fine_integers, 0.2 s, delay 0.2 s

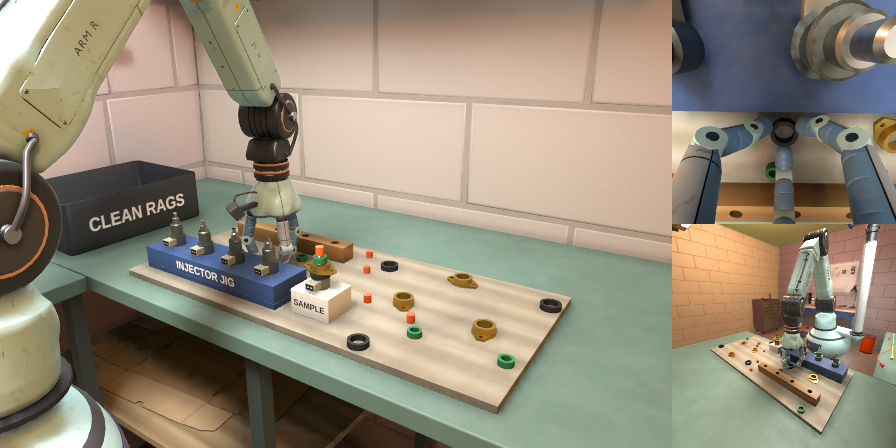R 407 208 28, 0 0 -100, 22 98 0, 27, tips 0 -21 147, 18 11 147, -19 11 147. Base. Camera -40 -561 398, 57 76 -33, 79 -61 -2
40652,20763,2764,-3420,-31195,40,2685,0,-2135,14707,1846,1103,14744,-1855,1074,14692,0,0,0

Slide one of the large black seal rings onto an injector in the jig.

40498,20535,4457,-3420,-31194,41,2210,0,-1949,14618,1546,903,14544,-1755,974,14592,-10,0,0
